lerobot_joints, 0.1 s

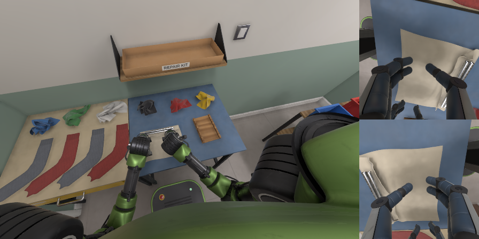R joints -40 -12 122 -28 -78 -139, 387 -37 843, 4 0 -100, -100 5 -4, 27, tips 0 -22 145, 12 22 146, -12 22 146. L joints -25 -15 126 -19 -76 -151, 393 110 844, -2 0 -100, 100 8 -2, 26, tips 0 22 145, 12 -21 146, -12 -21 147. Torso joints 613. Base. Camera 98 -16 1604, 51 -12 -85, -23 -97 0
{"right_j1.pos": -39.8, "right_j2.pos": -11.9, "right_j3.pos": 122.0, "right_j4.pos": -28.1, "right_j5.pos": -77.8, "right_j6.pos": -139.3, "right_grip.pos": 21, "right_thumb_x.pos": 0.0, "right_thumb_y.pos": -21.8, "right_thumb_z.pos": 145.0, "right_index_x.pos": 11.5, "right_index_y.pos": 22.0, "right_index_z.pos": 146.2, "right_middle_x.pos": -11.5, "right_middle_y.pos": 22.4, "right_middle_z.pos": 146.1, "left_j1.pos": -25.4, "left_j2.pos": -15.3, "left_j3.pos": 125.9, "left_j4.pos": -19.0, "left_j5.pos": -76.2, "left_j6.pos": -151.3, "left_grip.pos": 21, "left_thumb_x.pos": 0.0, "left_thumb_y.pos": 22.1, "left_thumb_z.pos": 145.5, "left_index_x.pos": 11.5, "left_index_y.pos": -21.1, "left_index_z.pos": 146.5, "left_middle_x.pos": -11.5, "left_middle_y.pos": -21.2, "left_middle_z.pos": 146.8, "t1.pos": 613.2, "forward.pos": 0.0, "left.pos": 0.0, "turn_left.pos": 0.0}

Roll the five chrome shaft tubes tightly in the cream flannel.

{"right_j1.pos": -39.8, "right_j2.pos": -13.4, "right_j3.pos": 122.4, "right_j4.pos": -27.1, "right_j5.pos": -77.7, "right_j6.pos": -138.9, "right_grip.pos": 20, "right_thumb_x.pos": 0.0, "right_thumb_y.pos": -19.2, "right_thumb_z.pos": 144.5, "right_index_x.pos": 11.5, "right_index_y.pos": 20.6, "right_index_z.pos": 146.2, "right_middle_x.pos": -11.5, "right_middle_y.pos": 20.8, "right_middle_z.pos": 146.1, "left_j1.pos": -27.3, "left_j2.pos": -16.9, "left_j3.pos": 125.7, "left_j4.pos": -19.7, "left_j5.pos": -74.8, "left_j6.pos": -150.1, "left_grip.pos": 20, "left_thumb_x.pos": 0.0, "left_thumb_y.pos": 22.1, "left_thumb_z.pos": 145.4, "left_index_x.pos": 11.5, "left_index_y.pos": -21.3, "left_index_z.pos": 146.4, "left_middle_x.pos": -11.5, "left_middle_y.pos": -21.3, "left_middle_z.pos": 146.8, "t1.pos": 613.2, "forward.pos": 0.1, "left.pos": 0.0, "turn_left.pos": 0.0}
